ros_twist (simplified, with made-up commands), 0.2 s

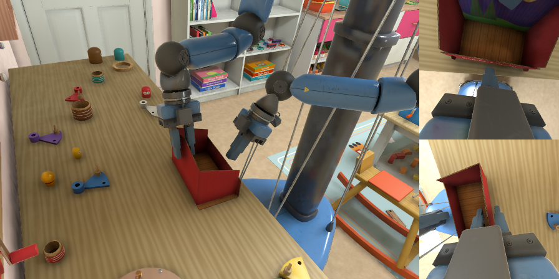R 489 22 102, 3 37 -93, 100 -8 0, 25. L 350 43 55, 50 -4 -86, -9 -100 0, 0. Camera 736 512 560, -44 -67 -61, -86 50 7

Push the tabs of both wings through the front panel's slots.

right_twist: {linear: {x: 0.000, y: 0.000, z: 0.000}, angular: {x: 0.00, y: 0.00, z: 0.00}}
right_gripper: {position: 0.040}
left_twist: {linear: {x: -0.048, y: 0.031, z: 0.135}, angular: {x: -0.01, y: -0.10, z: 0.00}}
left_gripper: {position: 0.040}
